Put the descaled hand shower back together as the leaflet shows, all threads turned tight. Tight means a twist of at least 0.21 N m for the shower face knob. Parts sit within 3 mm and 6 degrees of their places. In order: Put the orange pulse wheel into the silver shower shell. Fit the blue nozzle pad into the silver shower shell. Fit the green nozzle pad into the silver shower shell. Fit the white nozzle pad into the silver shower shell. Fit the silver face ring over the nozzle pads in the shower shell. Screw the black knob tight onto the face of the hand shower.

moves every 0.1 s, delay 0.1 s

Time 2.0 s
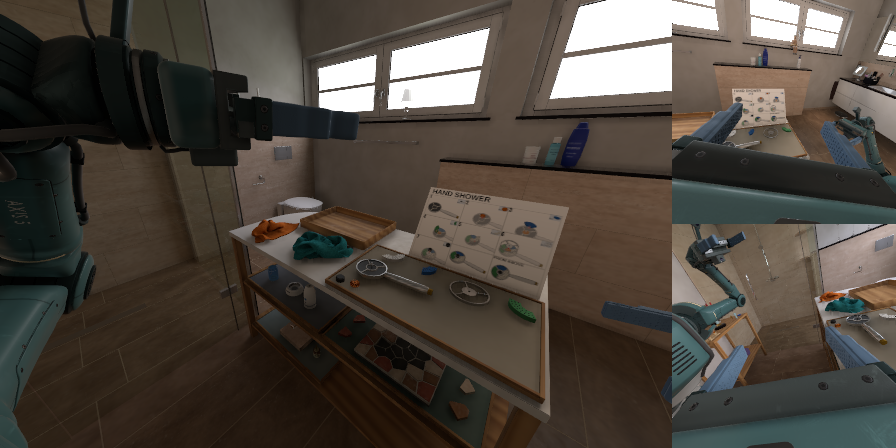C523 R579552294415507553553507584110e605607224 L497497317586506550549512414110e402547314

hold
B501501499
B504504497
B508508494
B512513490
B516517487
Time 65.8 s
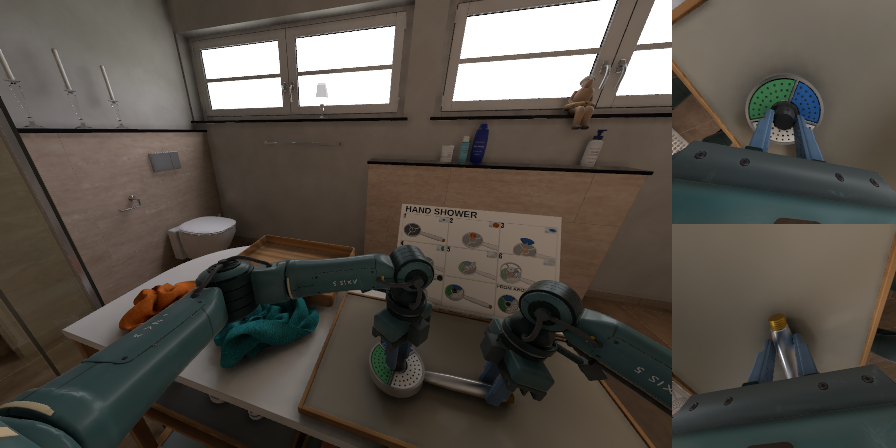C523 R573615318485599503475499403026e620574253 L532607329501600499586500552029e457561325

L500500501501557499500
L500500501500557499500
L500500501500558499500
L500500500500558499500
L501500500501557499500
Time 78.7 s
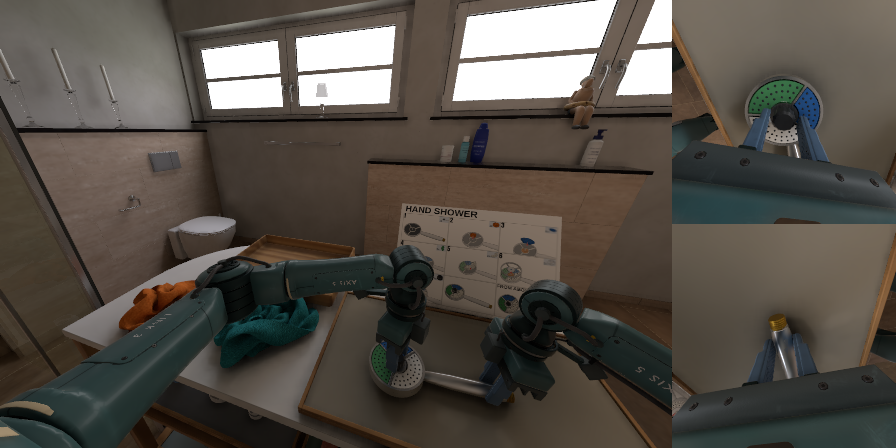C523 R573615318485599503476499403026e620574253 L532607330501600499563500577038e457561325

L500501500500500500489
hold
L500500500
hold
L500500500500503500500
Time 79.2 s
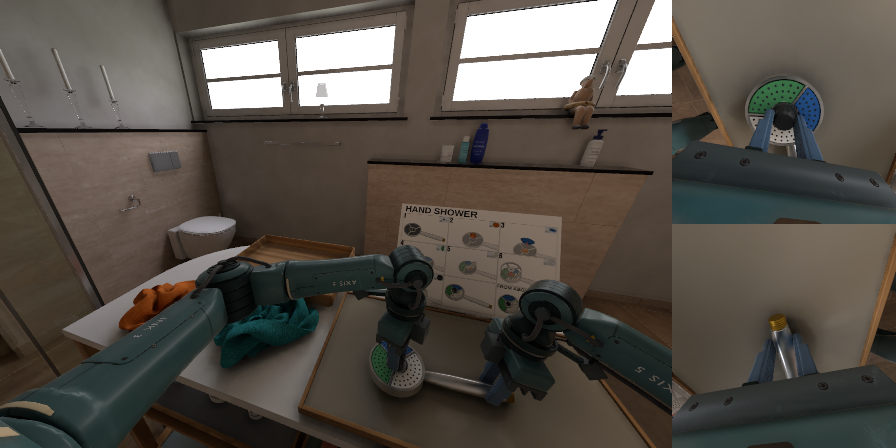C523 R573615318485599503475499403026e620574253 L532607329501600499563500578029e457561325

L500500500500515500500
L500500500500529500500
L500500500500542500500
L500500500500552500500
L500500500500556499500
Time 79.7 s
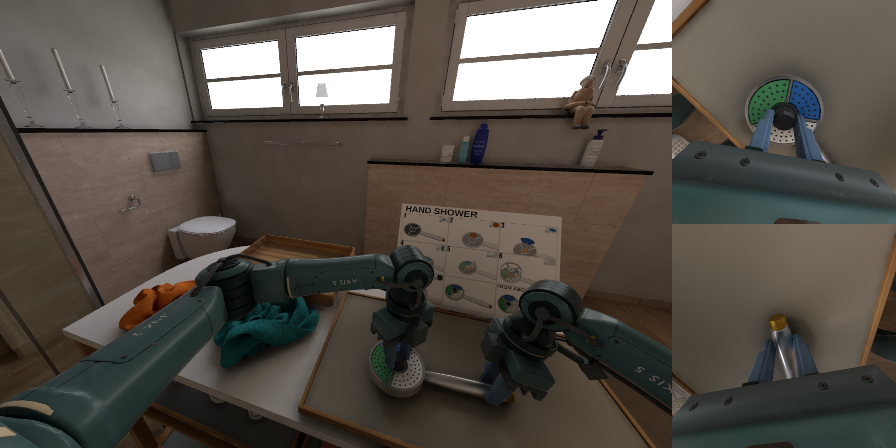C523 R573615318485599503475499403026e620574253 L532607329501600499593500538029e457560325

L500500500500557499500
L500500500500558499500
L500500500500558499500
L500500500500557499500
L500500500500557499500
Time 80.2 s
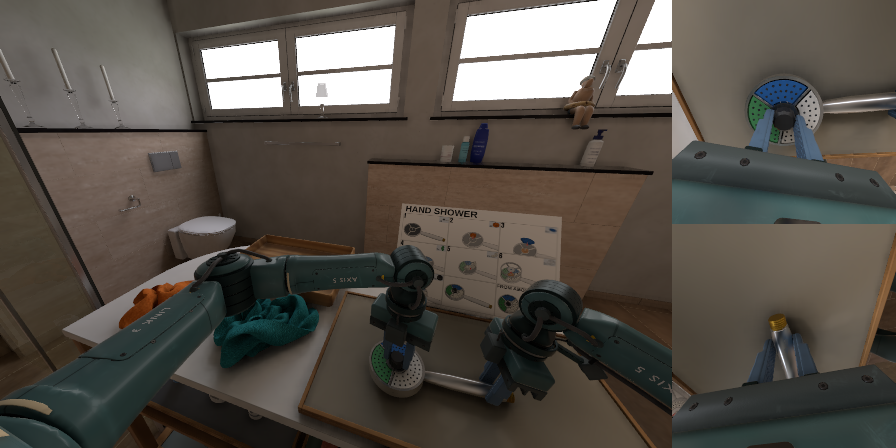C523 R573615318485599503475499403026e620574253 L532608329500600499570499429029e457557325

L500500500500557499500
L500500500500557499500
L500500500500557499500
L500500500500557499500
L500500500500557499500
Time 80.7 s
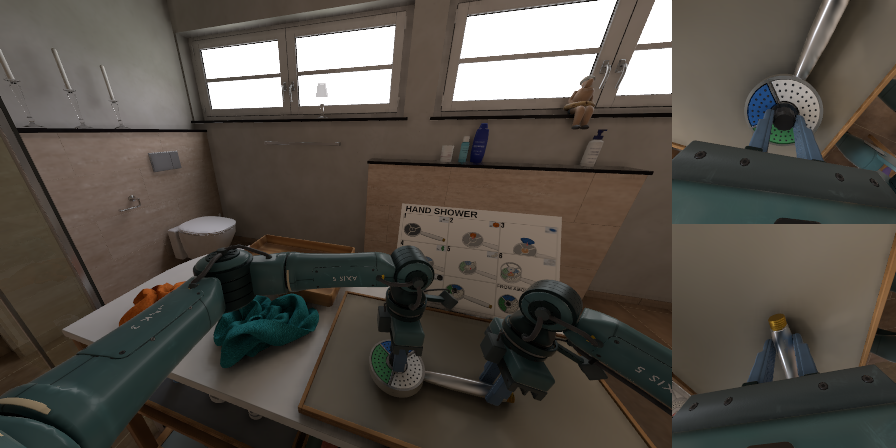C523 R573615318485599503475499403026e620574253 L532608330500600499471499404029e457556326

L500500500500557499500
L500500500500557499500
L500500500500558499500
L500500500500558500500
L500500500500557500500
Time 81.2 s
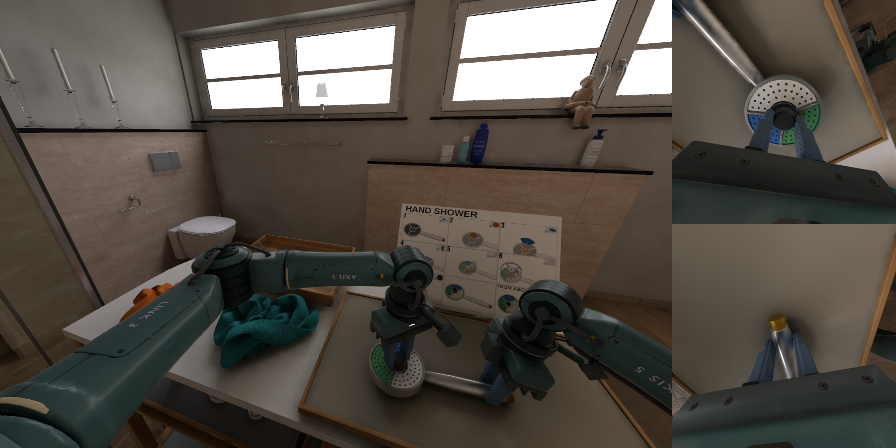C523 R573615318485599503475499403026e620574253 L532608330501600499402500480029e457554326

L500500500500557499500
L500500500500557499500
L500500500500557499500
L500500500500556499500
L500500500500548499500
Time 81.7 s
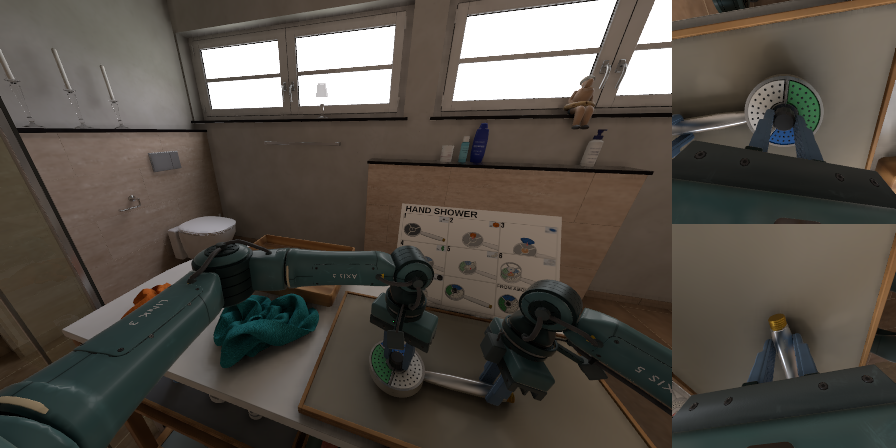C523 R573615318485599503475499403026e620574253 L532608330501600499427501569029e457553326

L500500500500537500500
L500500500500520500500
L500500500500507500500
hold
hold
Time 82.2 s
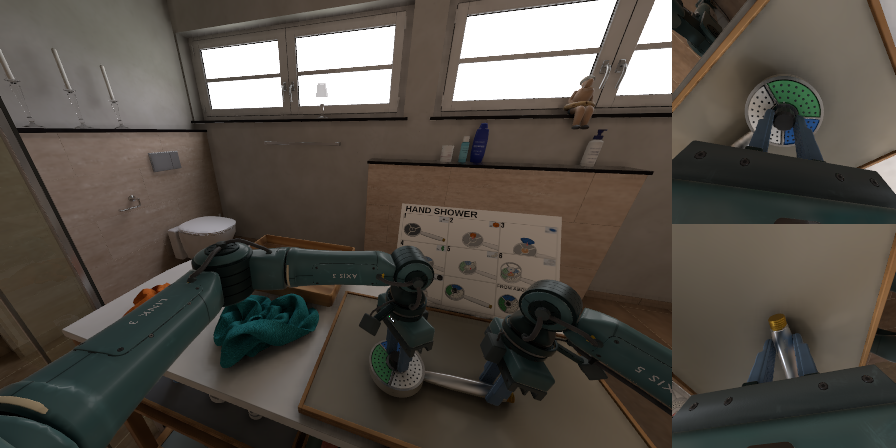C523 R573615318485599503475499403026e620574253 L532608330501600499465501594029e457553326

L500500500500499500509
hold
hold
hold
L500500500500498500500
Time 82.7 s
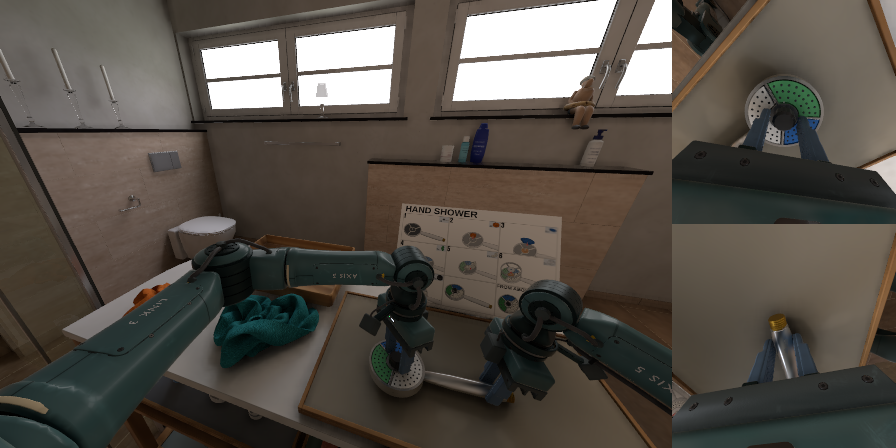C523 R573615318485599503475499403026e620574253 L532608330500600499464501593038e457553326

L500500500500486500500
L500500500500472500500
L499500500500458500500
L500500500500448500500
L500500500500443501500
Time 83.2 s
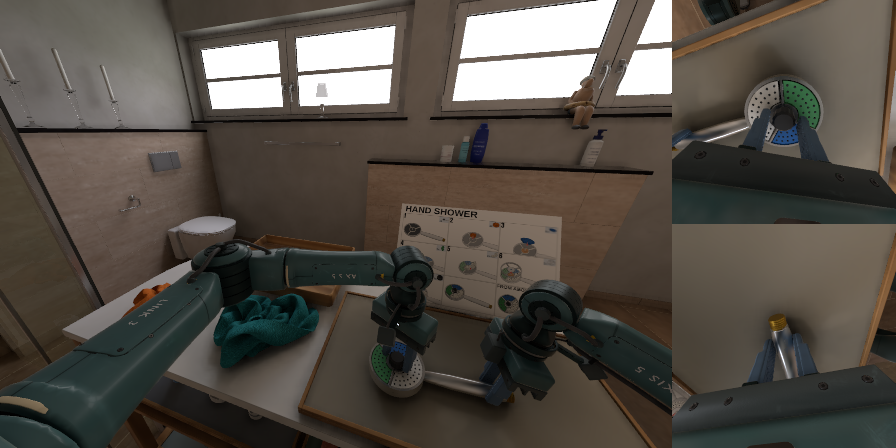C523 R573615318485599503475499403026e620574253 L532608330501600499425501566038e456553326

L500500500500443501500
L500500500500443500500
L500500500500443500500
L500500500500443500500
L500500500500443500500
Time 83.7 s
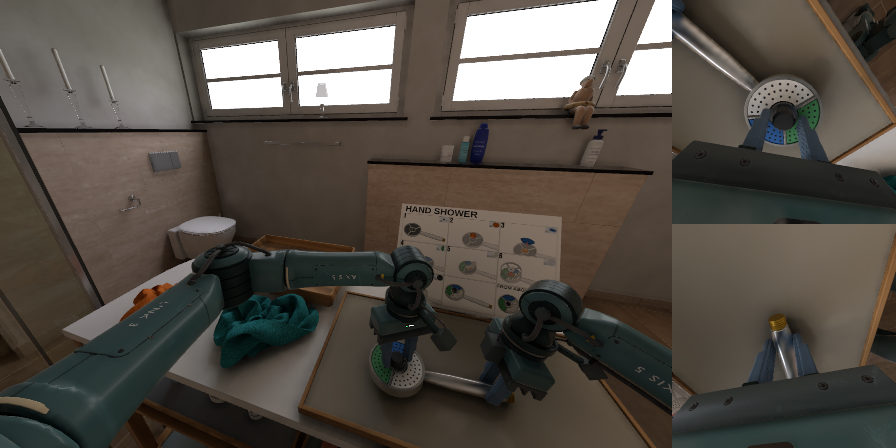C523 R573615318485599503475499403026e620574253 L532608330501600499411500455038e457555326

L500500500499443500500
L500500500499443501500
L500500500500443501500
L500500500500443501500
L500500500500443500500
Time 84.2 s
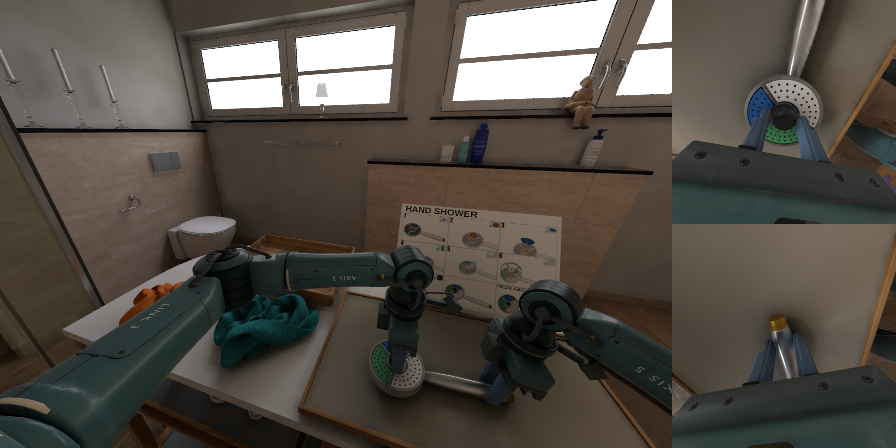C523 R573615318485599503475499403026e620574253 L532608329501600499486499401038e457556326

L500500500500443500500
L500500500500443501500
L500500500500443501500
L500500500500443501500
L500500500500443500500
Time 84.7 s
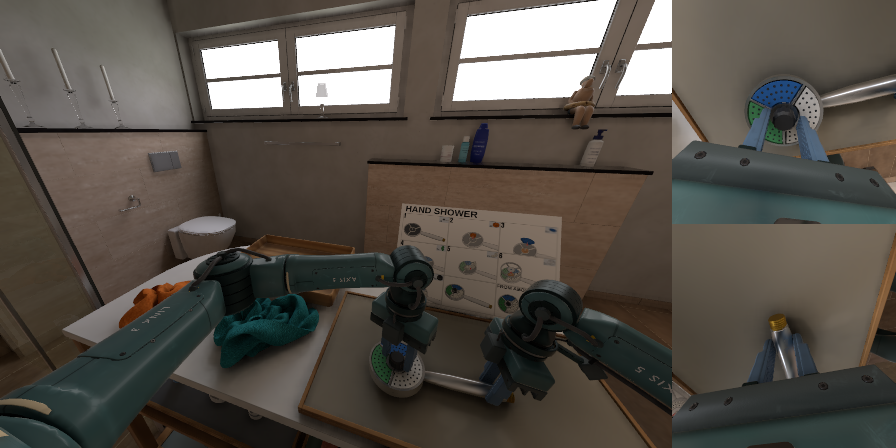C523 R573615318485599503475499403026e620574253 L532608330501600499586499449038e457558325

L501500500500443500500
L500500500500443501500
L500500499500443501500
L500500500500444500500
L500500500500452500500
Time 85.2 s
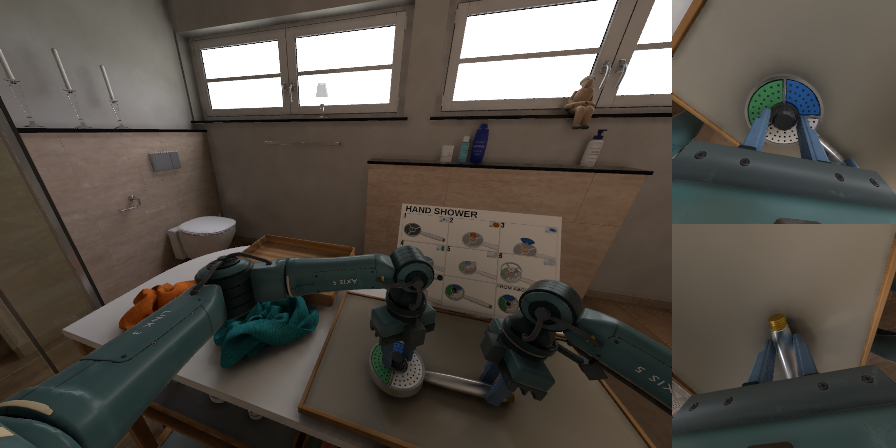C523 R573615318485599503475499403026e620574253 L532608329501600499586499551038e457560325

L500500500499463501500
L500500500499480500500
L500501500500493500500
hold
L500500500
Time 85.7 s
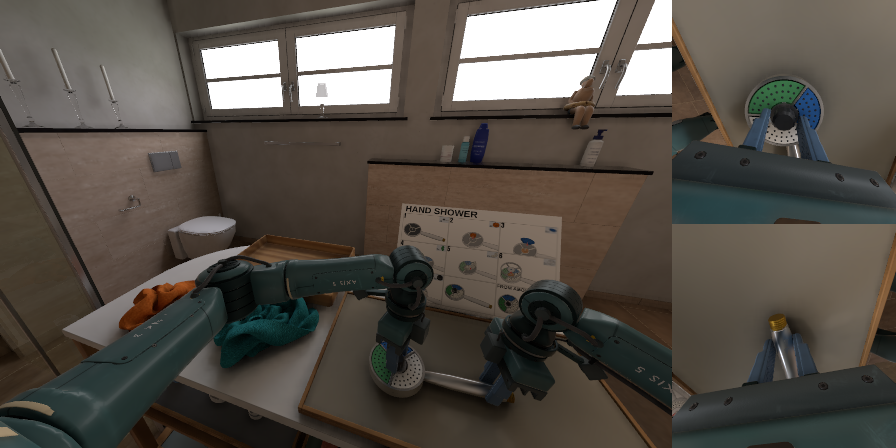C523 R573615318485599503475499403026e620574253 L532608329501600499563500578038e457561325

L500500500500501500489
hold
L500500500500500500500
hold
L500500501500502500500
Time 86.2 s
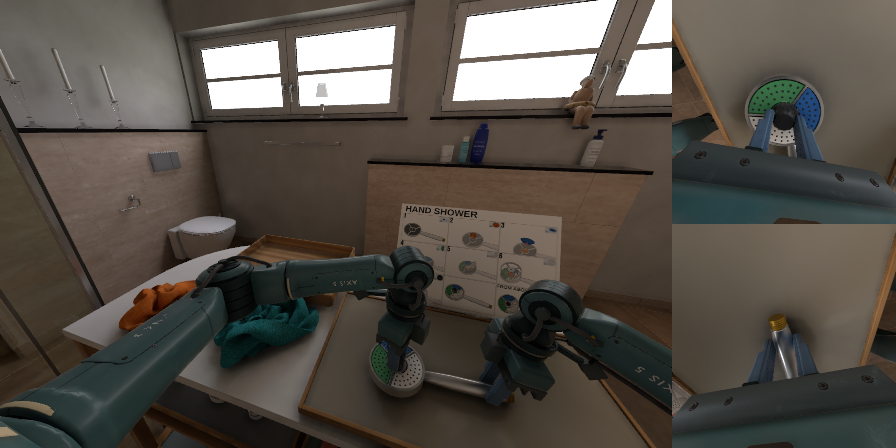C523 R573615318485599503475499403026e620574253 L532608329501600499564500577029e457561325

L500500501500514500500
L500500500500529500500
L500500500500543499500
L500500500500552499500
L500500501500556499500
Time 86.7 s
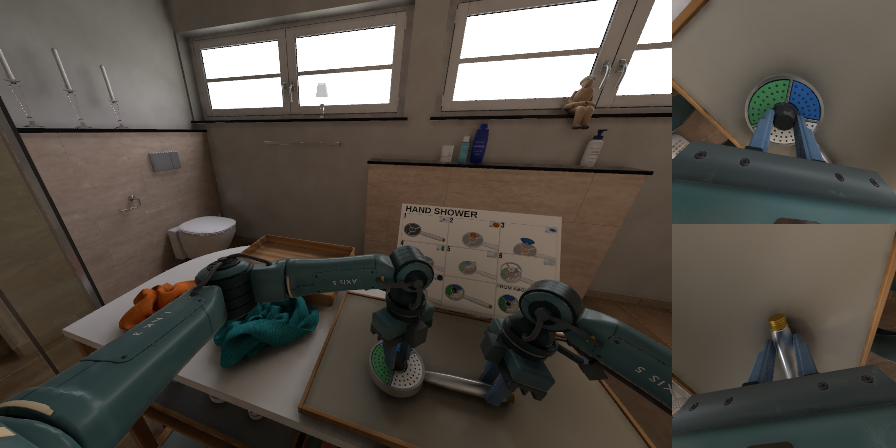C523 R573615318485599503475499403026e620574253 L532608329501600499593500537029e457560325

L500500501501557499500
L500500501501557499500
L500500500500554499500
L501500500500541499500
L501500500500527499500
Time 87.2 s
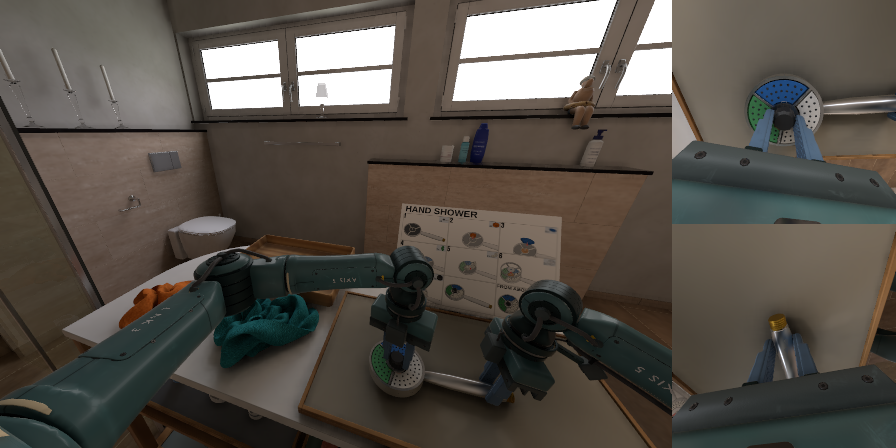C523 R573615318485599503475499403026e620574253 L532608330501600499577499436029e457557325

L501500500500521499500
L501500500500519499500
L501500500500519500500
L501500500500521500500
L501500500500535499500
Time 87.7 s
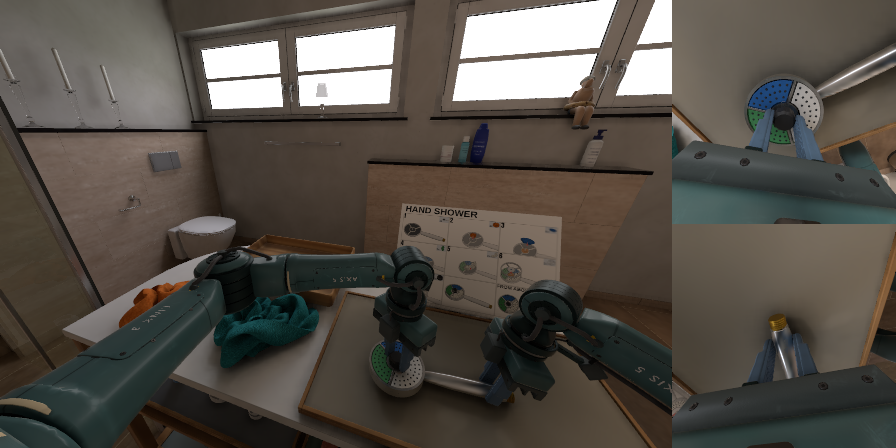C523 R573615318485599503475499403026e620574253 L532608330500600499547499412029e457557325

L501500500500549499500
L501500500500555499500
L501500500500557499500
L501500500500558499500
L501500500500557499500
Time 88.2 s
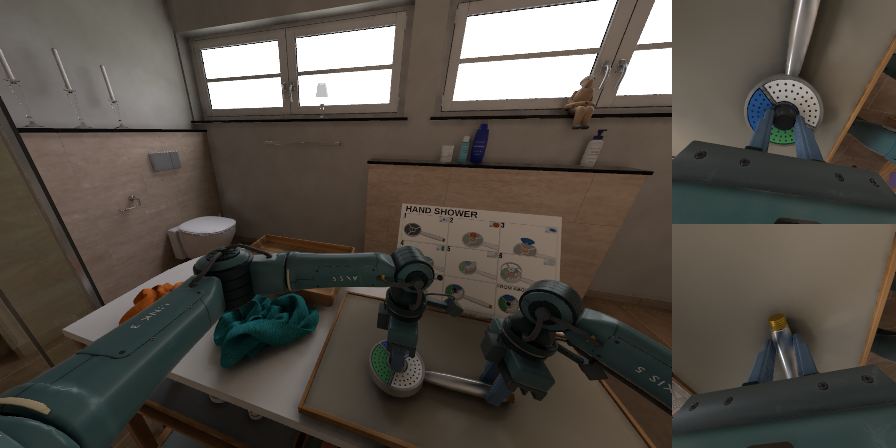C523 R573615318485599503475499403026e620574253 L532608330500600499451499413029e457555326

L501500500500557499500
L500500500500555499500
L500500500500541499500
L500500500500527499500
L500500500500493500500
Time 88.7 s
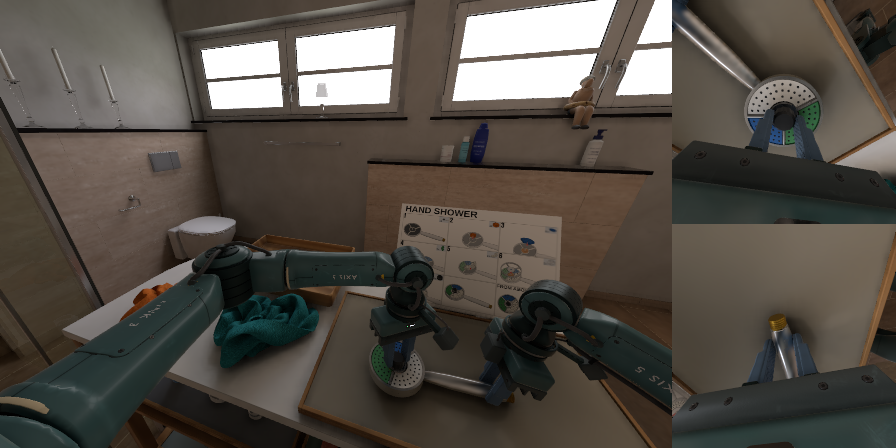C523 R573615318485599503475499403026e620574253 L532608330501600499403501474030e457554326

L500500500500483501497
L500500500500493500500
hold
hold
L500500500500500500494
